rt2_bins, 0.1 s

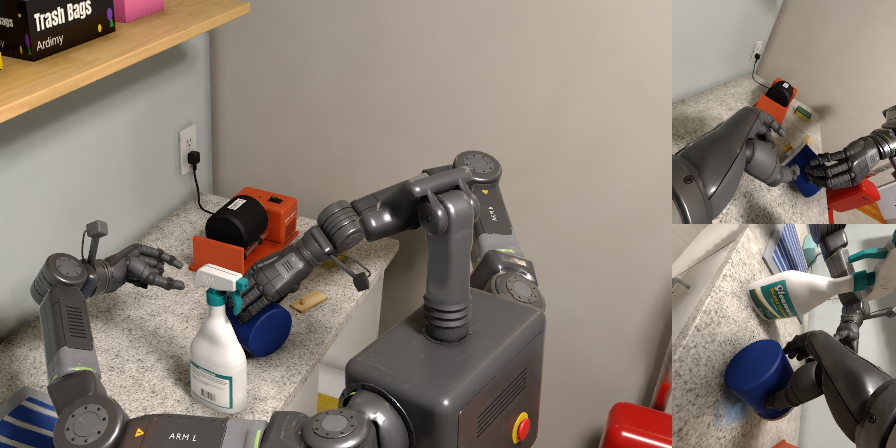R 458 -76 976, 55 -3 -84, 7 100 1, 74, tips 16 2 126, 20 91 125, 5 91 125, -12 95 122, -27 91 108. L 561 35 1053, -58 -71 -41, -77 64 -1, 33, tips 15 -14 124, 15 -79 125, 7 -44 74, -10 -40 66, -21 -39 60. Base. Camera -387 833 1831, 53 -70 -48, -78 -62 5

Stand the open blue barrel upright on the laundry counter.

0 128 128 127 128 117 132 54 128 128 128 128 128 128 128 128 128 128 128 128 128 127 128 128 128 128 128 128 128 168 128 128 128 128 128 128 128 128 128 128 128 128 128 128 128 128 128 128
